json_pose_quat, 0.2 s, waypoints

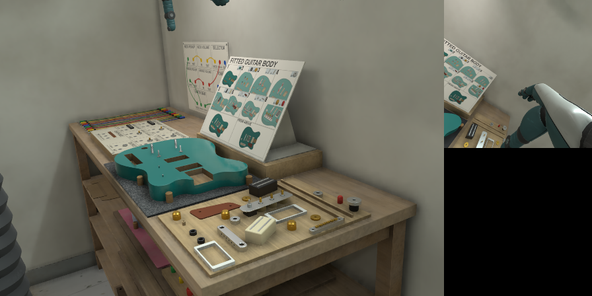R 512 -458 1298, 36 -6 -93, 91 -19 37, 96, tips 15 -12 123, 21 106 124, 4 106 125, -13 107 122, -28 104 102. Base. Camera 25 -1169 1272, 57 77 -30, 79 -61 -7
{"arm": {"position": [0.512, -0.458, 1.298], "rotation": [0.138, 0.760, 0.622, 0.125], "gripper": 0.096, "thumb": [0.015, -0.012, 0.123], "index": [0.021, 0.106, 0.124], "middle": [0.004, 0.106, 0.125], "ring": [-0.013, 0.107, 0.122], "little": [-0.028, 0.104, 0.102]}, "base": [0.000, 0.000, 0.000]}

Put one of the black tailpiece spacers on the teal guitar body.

{"arm": {"position": [0.512, -0.499, 1.263], "rotation": [0.137, 0.785, 0.592, 0.120]}}
